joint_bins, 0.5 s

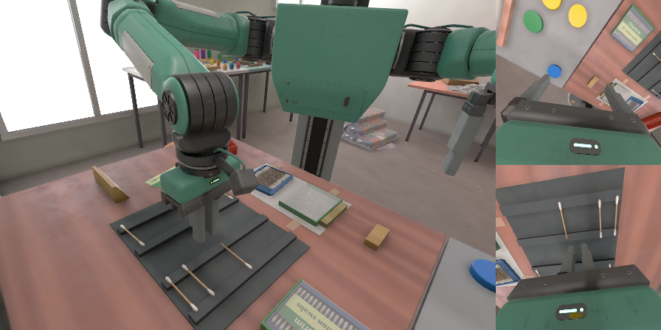R joints 99 23 -109 81 -79 76 -14, 665 -103 49, -1 0 -100, 94 -35 0, 13. L joints 104 47 -89 97 101 -99 51, 598 258 212, 0 0 -100, 0 -100 0, 110. Torso joints 511. Camera 946 56 351, -83 -28 -49, -35 94 6

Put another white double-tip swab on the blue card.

115 112 130 84 128 128 104 31 128 128 128 128 128 128 128 255 128
